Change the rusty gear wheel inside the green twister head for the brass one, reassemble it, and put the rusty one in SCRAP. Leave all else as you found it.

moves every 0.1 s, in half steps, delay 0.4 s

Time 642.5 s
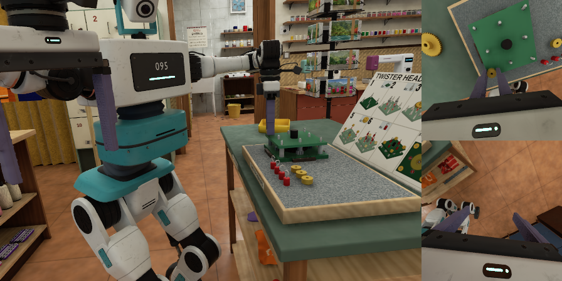C515 R449530339500600500443500418128e375476345 L548560473500600500499500400026e547501548

Re500500502 L502500500500390500500e500492498
L502500500500432500500
L502500500502476500500
hold
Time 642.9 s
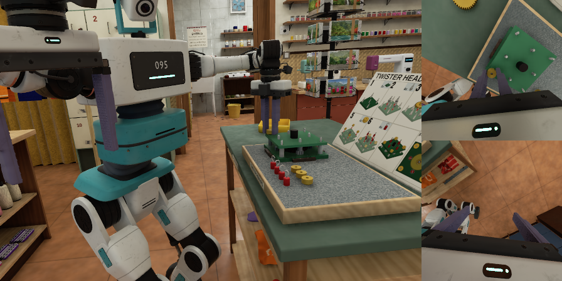C515 R449530339500600500443500418128e375476345 L548560473500600500578500437026e547501548

L502500500500500500500
hold
hold
L502500500500500500516
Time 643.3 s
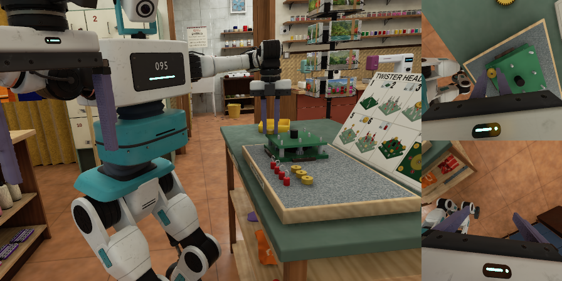C515 R449530339500600500443500418128e375476345 L548560473500600500597500474025e547500548

hold
hold
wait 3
L498500500500510500500
L498500500500550500500
